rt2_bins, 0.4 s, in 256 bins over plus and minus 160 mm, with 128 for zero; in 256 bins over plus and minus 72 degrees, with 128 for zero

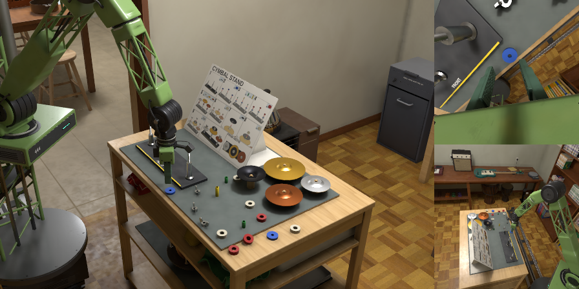R 740 -118 823, 0 0 -100, 36 -93 0, 48. Base. Camera 1316 -1473 1805, -25 83 -50, 96 29 0

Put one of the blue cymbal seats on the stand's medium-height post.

0 132 124 103 128 128 128 137 128 128 128
